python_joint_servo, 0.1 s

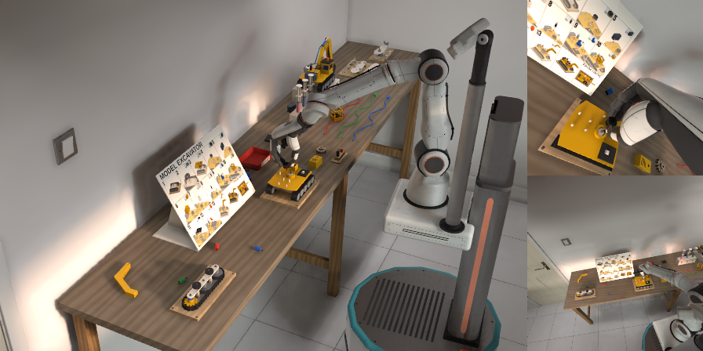R joints -18 1 117 -39 41 34, 584 123 124, -7 -4 -100, 99 -14 -6, 19, tips 21 47 176, 34 86 178, 9 88 178, -14 60 80, -31 60 72. Torso joints 426. Base. Camera -154 2231 1447, 31 -79 -53, -93 -37 0
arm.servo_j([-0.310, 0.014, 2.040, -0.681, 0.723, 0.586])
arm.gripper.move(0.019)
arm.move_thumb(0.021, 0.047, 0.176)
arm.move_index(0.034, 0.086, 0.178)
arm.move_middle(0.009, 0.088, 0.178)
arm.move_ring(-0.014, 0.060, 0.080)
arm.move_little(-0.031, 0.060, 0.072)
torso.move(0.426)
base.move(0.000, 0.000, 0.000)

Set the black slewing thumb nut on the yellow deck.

arm.servo_j([-0.283, -0.054, 2.139, -0.584, 0.538, 0.470])
arm.gripper.move(0.004)
arm.move_thumb(0.022, 0.058, 0.173)
arm.move_index(0.033, 0.082, 0.176)
arm.move_middle(0.009, 0.083, 0.176)
arm.move_ring(-0.014, 0.062, 0.079)
